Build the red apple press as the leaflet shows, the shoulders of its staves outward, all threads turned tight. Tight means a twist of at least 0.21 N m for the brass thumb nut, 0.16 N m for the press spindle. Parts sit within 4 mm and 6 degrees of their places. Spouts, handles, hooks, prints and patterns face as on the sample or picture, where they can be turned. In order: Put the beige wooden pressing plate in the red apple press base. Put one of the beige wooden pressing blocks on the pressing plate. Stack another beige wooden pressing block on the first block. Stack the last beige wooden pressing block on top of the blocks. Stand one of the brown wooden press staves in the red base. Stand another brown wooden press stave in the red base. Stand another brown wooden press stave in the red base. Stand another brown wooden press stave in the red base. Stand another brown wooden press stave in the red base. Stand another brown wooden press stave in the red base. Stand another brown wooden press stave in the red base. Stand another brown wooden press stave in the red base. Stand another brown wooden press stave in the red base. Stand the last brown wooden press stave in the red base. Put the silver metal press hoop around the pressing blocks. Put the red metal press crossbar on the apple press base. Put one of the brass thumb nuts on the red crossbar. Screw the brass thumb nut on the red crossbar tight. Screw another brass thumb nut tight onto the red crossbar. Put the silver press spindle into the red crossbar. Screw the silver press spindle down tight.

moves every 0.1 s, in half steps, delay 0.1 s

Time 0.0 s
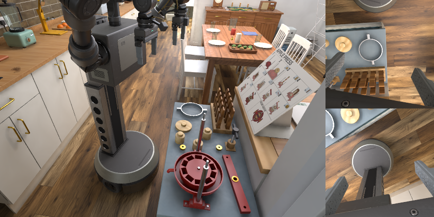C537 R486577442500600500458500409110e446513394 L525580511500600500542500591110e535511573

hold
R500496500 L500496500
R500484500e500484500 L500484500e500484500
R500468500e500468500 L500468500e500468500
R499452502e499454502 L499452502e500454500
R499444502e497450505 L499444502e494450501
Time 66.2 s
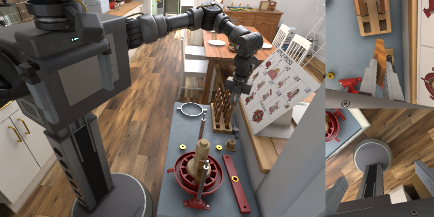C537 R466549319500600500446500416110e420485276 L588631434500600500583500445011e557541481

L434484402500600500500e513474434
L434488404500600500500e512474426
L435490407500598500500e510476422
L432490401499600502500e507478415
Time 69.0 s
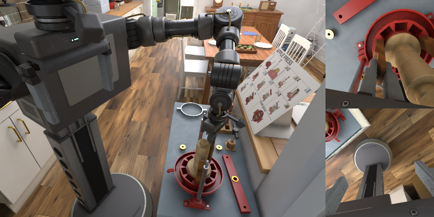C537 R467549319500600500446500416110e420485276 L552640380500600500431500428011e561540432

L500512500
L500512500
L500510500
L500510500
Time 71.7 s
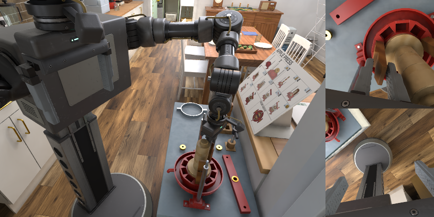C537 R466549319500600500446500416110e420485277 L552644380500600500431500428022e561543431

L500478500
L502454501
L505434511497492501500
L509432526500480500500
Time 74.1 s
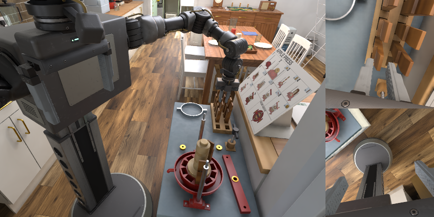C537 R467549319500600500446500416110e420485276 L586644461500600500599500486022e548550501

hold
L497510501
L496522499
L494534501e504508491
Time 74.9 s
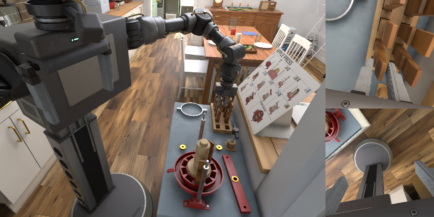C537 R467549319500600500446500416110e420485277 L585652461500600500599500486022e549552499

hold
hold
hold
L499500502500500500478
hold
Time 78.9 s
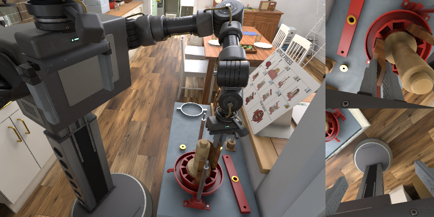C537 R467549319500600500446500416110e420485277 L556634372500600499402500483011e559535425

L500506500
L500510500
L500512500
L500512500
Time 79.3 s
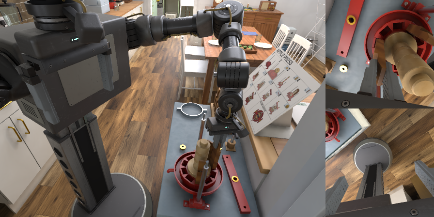C537 R467549319500600500446500416110e420485277 L556635372500600500402500483011e559535425

L500512500
L500510500
L500512500500500500500
L500512500
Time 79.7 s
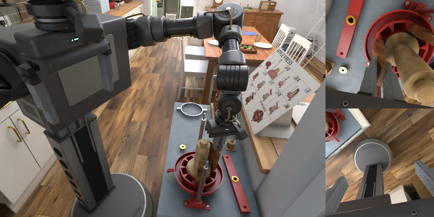C537 R467549319500600500446500416110e420485277 L556638372500600500402500483011e559537425

L500512500
L500512500
L500512500
L500512500
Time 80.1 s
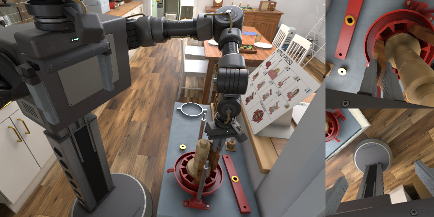C537 R467549319500600500446500416110e420485277 L556640371500600500402500483011e559539424

L500512500
L499512502
L499512502
L500510500
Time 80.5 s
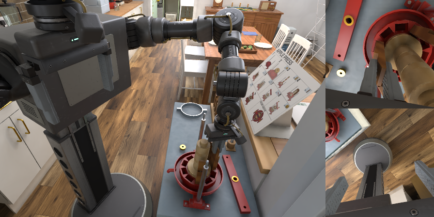C537 R467549319500600500446500416110e420485277 L556643372500600500402500483011e559541424

hold
hold
hold
hold
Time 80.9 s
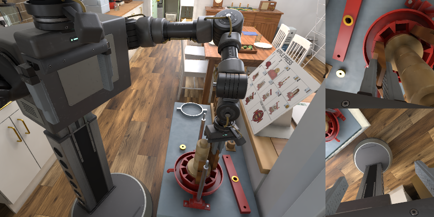C537 R466549319500600500446500416110e420485277 L556644372500600500402500483011e559542423

L500500500
hold
hold
hold
L500500500500500500511
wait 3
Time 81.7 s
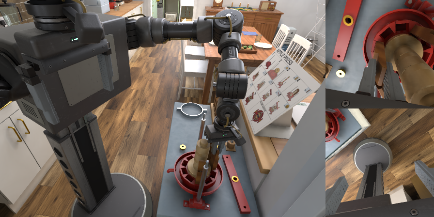C537 R466549319500600500446500416110e420486277 L556644372500600500402500483021e559542423

hold
L500500500
hold
hold
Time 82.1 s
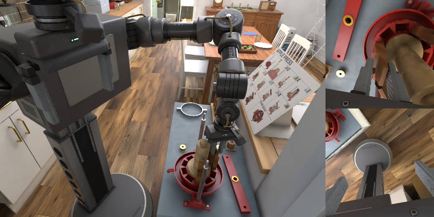C537 R467549319500600500446500416110e420485277 L556644372500600500402500483022e559542423

hold
hold
hold
hold
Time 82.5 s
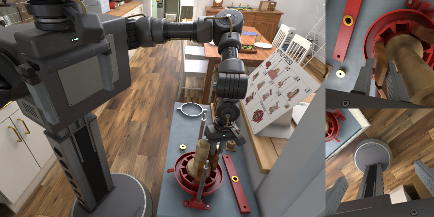C537 R467549319500600500446500416110e420485277 L556644371500600500402500483022e559542423

hold
L500496500
L500478500
L501456503
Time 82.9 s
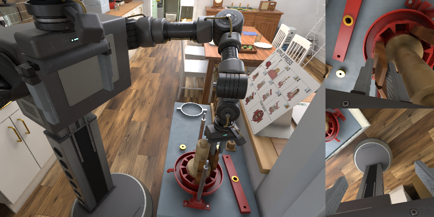C537 R467549319500600500446500416110e420485277 L556644371500600500402500483022e559541423

L504438515
L514432533
L531442567
L549458599
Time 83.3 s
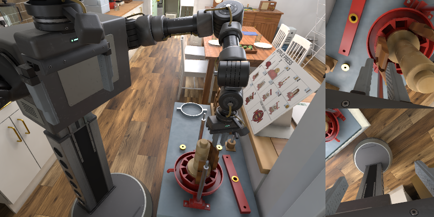C537 R466549319500600500446500416110e420486277 L557633374500600500402500483022e559534428

L559482623500504500500e508482617
L561498627500510500500
L560510628502524501500e502518618
L561514627502536501500e497528614
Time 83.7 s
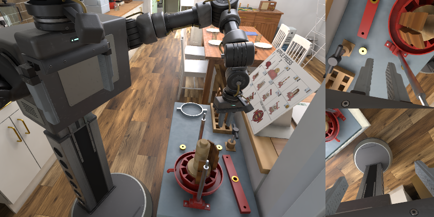C537 R467549319500600500446500416110e420486277 L568628396500600499401500486022e560530451

L562518625500540500500
L564520626500536500500e485532604
L564520626501524498500
L564520626
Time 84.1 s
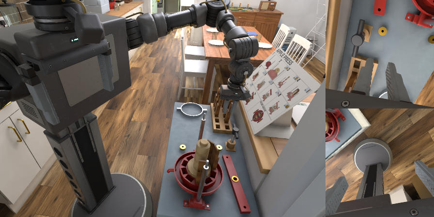C537 R466549319500600500446500416110e420486277 L580631422500600499401500510022e558536473

L565522622
L563524618e482534558
L556530606
L546534585
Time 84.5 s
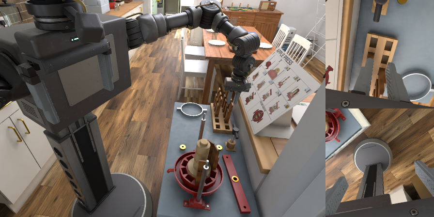C537 R466549319500600500446500416110e420486277 L592636447500600500401500515022e554542487

L530538552
L513538523e502530501
L504524505e501524503
hold
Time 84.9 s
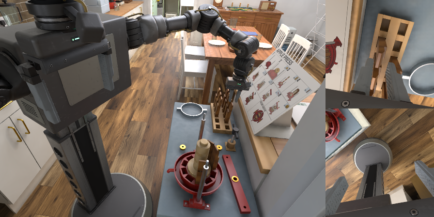C537 R467549319500600500447500416110e420485276 L599643459500600500401500515022e554547491

L501500498
hold
hold
L498510499
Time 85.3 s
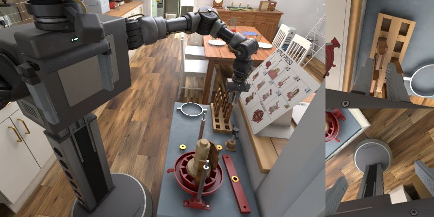C537 R466549319500600500446500416110e420486277 L599644459500600500401500515022e554549491

L498522499
L498534499
L499538502
L497534501
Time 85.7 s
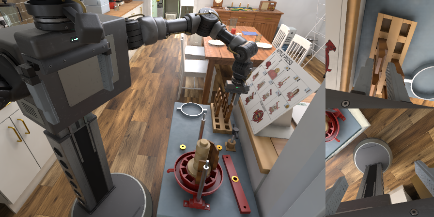C537 R466549319500600500446500416110e420486277 L599648459500600500401500515022e554551490

L498524499
L499512497
L500504500
hold
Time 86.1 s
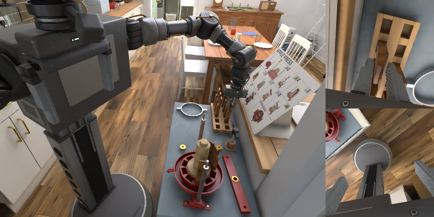C537 R467549319500600500446500416110e420486277 L598654459500600500401500515022e555553489

hold
hold
L500500500500500500478
hold
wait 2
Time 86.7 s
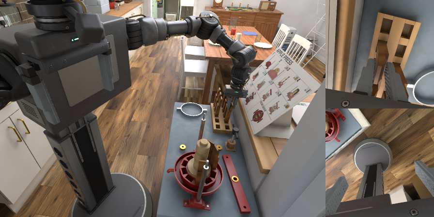C537 R467549319500600500446500416110e420486277 L598654459500600500401500515012e555553489

hold
hold
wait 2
L500476500
L498450499
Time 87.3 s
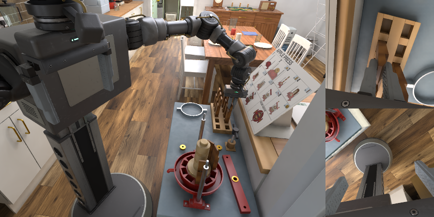C537 R467549319500600500446500416110e420486277 L598653459500600500401500515011e555553489

L495420489
L484410477500498500500
L470416448500486500500
L458434420502474501500
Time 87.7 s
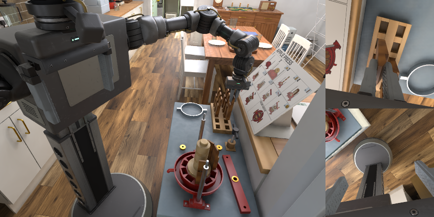C537 R467549319500600500446500416110e420486277 L597638456501600500401501513011e553547492

L447460393501456503500
L444478380499442502500e522476443
L444490372499430502500e527476422
L448490367500420500500e528478405
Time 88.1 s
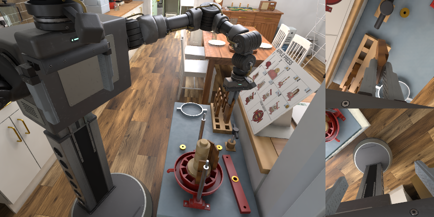C537 R467549319500600500446500416110e420486277 L587631435500600500402500481011e555543485

L454490365499412502500e526480392
L461486365497410501500e519480390
L469484365497408501500e513478385
L471486364500406500500e506482374
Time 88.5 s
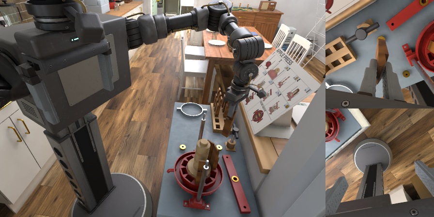C537 R467549319500600500446500416110e420485277 L578628408500600500429500430011e561538465

L471486362500404500500e500490369
L469492365500408500500e493502372
L461502365500412500500e484500375
L456510369500416500500e476506375
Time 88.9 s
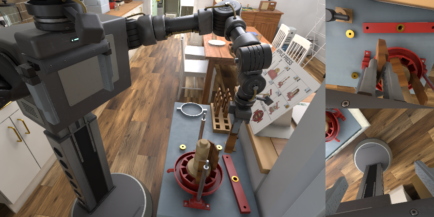C537 R467549319500600500446500416110e420485277 L573626381500600500485500401011e561536440

L441518377498422499500
L427522394498432499500e472520403
L416526428500448500500e475514427
L417524463500462500500e485512458
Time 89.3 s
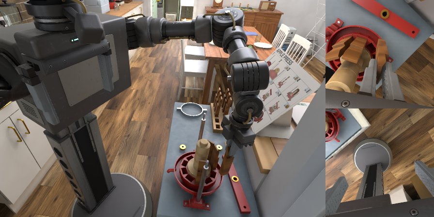C537 R467549319500600500446500416110e420485277 L561630357500600500534500406011e557539416

L431520494499478502500e498516489
L453514512e504510505
L478508514
L493504507500500500500
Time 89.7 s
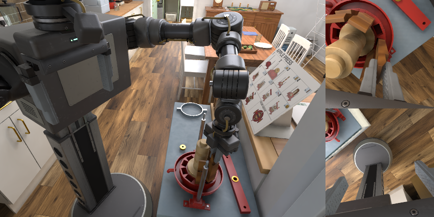C537 R466549319500600500447500416110e420485276 L549634356500600500546500411011e555541411

hold
hold
hold
L500502500
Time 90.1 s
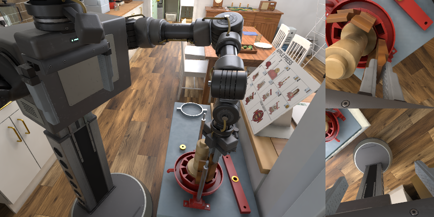C537 R466549319500600500446500416110e420485276 L548634356500600500547500412011e555541412

L500506500
L500510500
L501512498
L498512499
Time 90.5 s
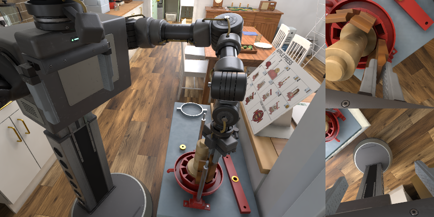C537 R467549319500600500446500416110e420485276 L548636356500600500547500411011e555542412

L498512499
L500512500
L502512501
L500512500
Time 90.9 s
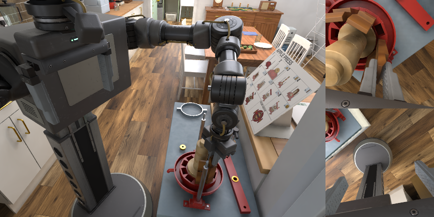C537 R466549319500600500446500416110e420485276 L548638356500600500547500411011e555544411

L500512500
L500512500
L500510500
L499510502
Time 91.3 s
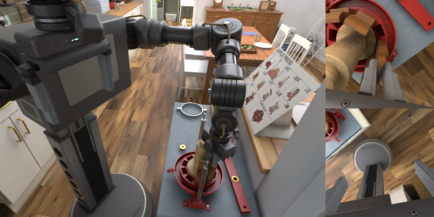C537 R467549319500600500446500416110e420485276 L548641356500600500547500412011e555546411

L499512502
L500512500
L500512500
L500510500
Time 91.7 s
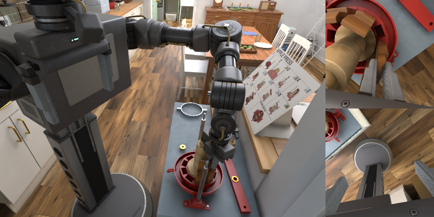C537 R467549319500600500446500416110e420485276 L548643356500600500547500411011e555547411

hold
hold
L500500500
hold
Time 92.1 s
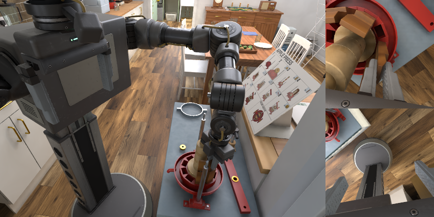C537 R466549319500600500446500416110e420485276 L548644356500600500547500411011e555548410

hold
hold
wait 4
L500500500500500500511
hold
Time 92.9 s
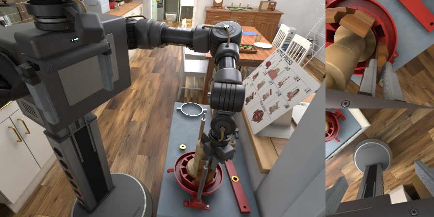C537 R466549319500600500446500416110e420485276 L548644356500600500547500411011e555548410

hold
hold
hold
hold
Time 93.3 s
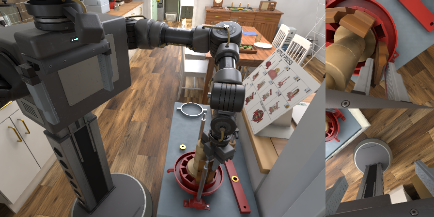C537 R466549319500600500446500416110e420485276 L548644356500600500547500411022e555548410

hold
L500478500
L501456503
L512440511
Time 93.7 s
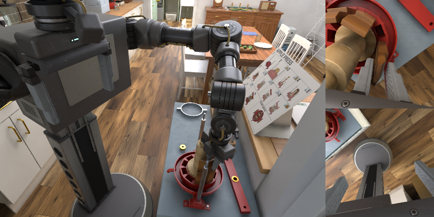C537 R467549319500600500446500416110e420485276 L549641356500600500547500412022e555548410

L526442525
L550450554
L570462582
L577478608e528478608
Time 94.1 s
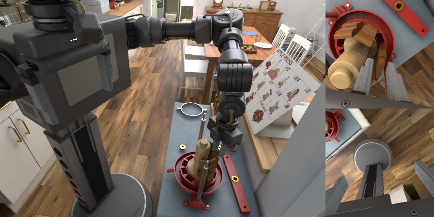C537 R466549319500600500446500416110e420485276 L555631363500600500546500411022e557540417

L570490621e524484618
L556498630e518492626
L543506636e511500629
L530510637e503504630
